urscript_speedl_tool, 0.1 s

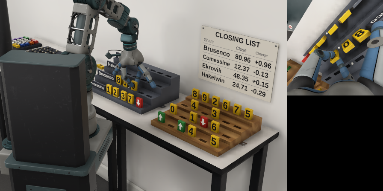R -39 719 1723, 9 100 2, 70 -8 71, 9, tips 0 -14 157, 124 0 138, 0 14 159, -124 0 138. Base. Camera 764, 0 41 91, 100 -1 0

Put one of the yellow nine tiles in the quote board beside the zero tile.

speedl(in_tool([0.000, 0.000, 0.000, 0.00, 0.00, 0.00]), a=5)
rq_move(231)
set_thumb([0.000, -0.026, 0.002])
set_index([0.000, 0.000, 0.000])
set_middle([0.000, 0.023, 0.000])
set_ring([0.000, 0.000, 0.000])
set_base([0.000, 0.000, 0.00])
